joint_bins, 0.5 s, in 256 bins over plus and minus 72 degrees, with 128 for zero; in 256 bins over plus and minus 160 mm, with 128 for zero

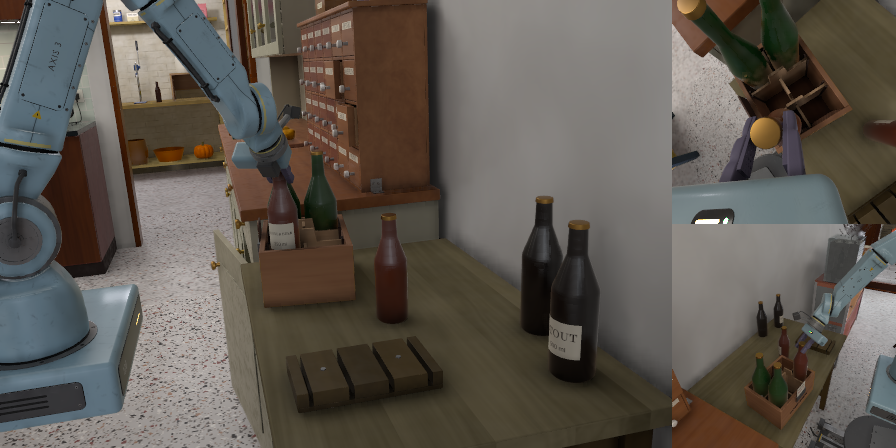R joints -16 17 2 128 84 31 48, 481 232 251, 35 60 -72, 86 -51 0, 27. Torso joints 505. Base. Camera 347 -888 467, 19 94 -27, 98 -21 -6

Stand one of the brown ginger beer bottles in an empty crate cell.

126 139 126 133 157 132 93 2 128 128 128 128
